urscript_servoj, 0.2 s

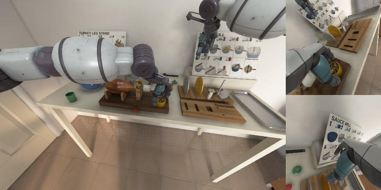R joints 147 45 -94 82 65 -99 81, 889 -369 242, -1 -1 -100, 64 -77 0, 59, tips 21 4 153, 21 112 155, 9 54 93. L joints 135 32 -92 117 70 -62 47, 667 -96 72, 3 0 -100, -71 70 -2, 73, tips 22 -11 153, 33 -104 155, 9 -104 154. Torso joints 279. Base. Head 0 36. Camera 266 0 393, 80 0 -60, 0 -100 0
servoj([2.5644, 0.7894, -1.6457, 1.4328, 1.1404, -1.7323, 1.4080]) # right
rq_move(129) # right
set_thumb([0.021, 0.004, 0.153]) # right
set_index([0.021, 0.112, 0.155]) # right
set_middle([0.009, 0.054, 0.093]) # right
servoj([2.3484, 0.5634, -1.6065, 2.0470, 1.2163, -1.0757, 0.8224]) # left
rq_move(99) # left
set_thumb([0.022, -0.011, 0.153]) # left
set_index([0.033, -0.104, 0.155]) # left
set_middle([0.009, -0.104, 0.154]) # left
set_torso([0.279])
set_base([0.000, 0.000, 0.0000])
set_head([-0.0005, 0.6370])

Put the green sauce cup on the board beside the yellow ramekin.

servoj([2.5630, 0.7905, -1.6460, 1.4352, 1.1401, -1.7319, 1.4097]) # right
set_thumb([0.022, 0.004, 0.153]) # right
set_middle([0.009, 0.054, 0.092]) # right
servoj([2.4195, 0.5681, -1.5662, 2.0294, 1.3227, -1.1106, 0.7827]) # left
rq_move(100) # left
set_thumb([0.021, -0.011, 0.153]) # left
set_torso([0.280])
set_head([0.0006, 0.6370])
